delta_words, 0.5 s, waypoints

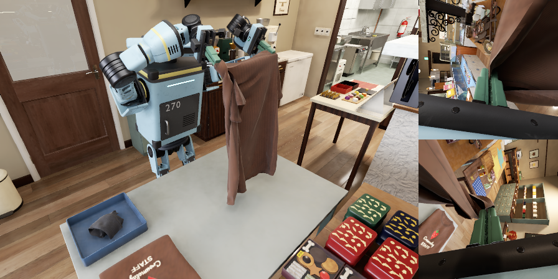R 23 164 758, 40 38 -83, 17 -92 -34, 2. L 247 174 967, 60 40 -69, -26 92 31, 3. Base. Camera 1649, 0 51 86, 100 0 0

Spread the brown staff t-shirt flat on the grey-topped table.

R left 1 near 1 close 2 L left 2 near 1 tipaway 0 close 3 B509543499
